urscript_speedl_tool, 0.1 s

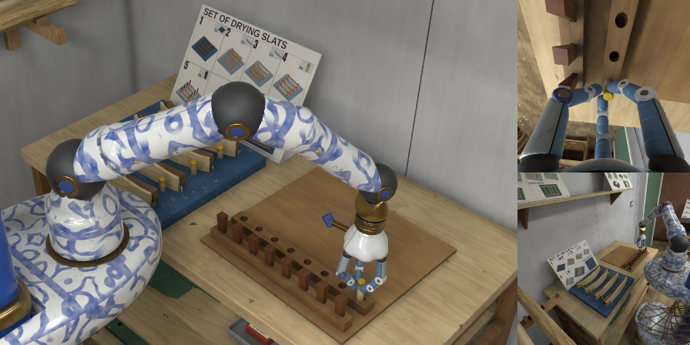R 222 1159 1169, -5 100 -3, 92 5 38, 12, tips 0 -11 145, 15 7 146, -13 5 146. Base. Camera 1240, 1 60 80, 100 -2 0

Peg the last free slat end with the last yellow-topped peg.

speedl(in_tool([0.030, -0.034, -0.199, 0.00, 0.00, 0.00]), a=5)
rq_move(254)
set_thumb([0.000, 0.000, 0.000])
set_index([0.000, 0.000, 0.000])
set_middle([0.000, 0.000, 0.000])
set_base([0.000, 0.000, 0.00])
